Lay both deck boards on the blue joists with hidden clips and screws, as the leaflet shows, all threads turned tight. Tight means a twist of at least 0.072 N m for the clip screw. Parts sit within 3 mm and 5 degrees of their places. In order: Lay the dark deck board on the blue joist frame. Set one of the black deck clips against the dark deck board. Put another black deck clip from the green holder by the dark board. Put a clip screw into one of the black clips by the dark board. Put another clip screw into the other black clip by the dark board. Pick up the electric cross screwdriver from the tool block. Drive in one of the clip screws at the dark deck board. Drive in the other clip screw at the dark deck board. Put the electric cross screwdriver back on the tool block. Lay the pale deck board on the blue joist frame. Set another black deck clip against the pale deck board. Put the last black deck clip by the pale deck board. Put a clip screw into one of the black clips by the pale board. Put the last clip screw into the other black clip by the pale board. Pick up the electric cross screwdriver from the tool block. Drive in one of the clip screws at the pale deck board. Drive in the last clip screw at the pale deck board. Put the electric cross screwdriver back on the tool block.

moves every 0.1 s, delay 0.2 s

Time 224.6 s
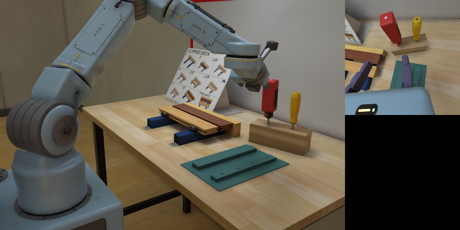C517 R569550478553555565577500437071e473486471

hold
hold
hold
hold
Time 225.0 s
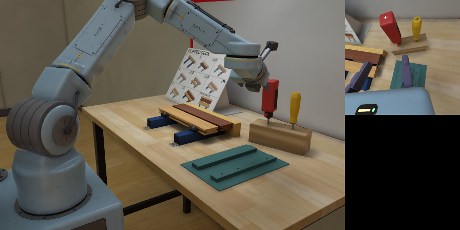C517 R569550478553555565577500437071e473486471

hold
hold
hold
hold
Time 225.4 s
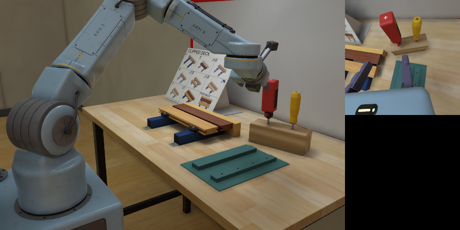C517 R569550478553555565577500437071e473486471

done
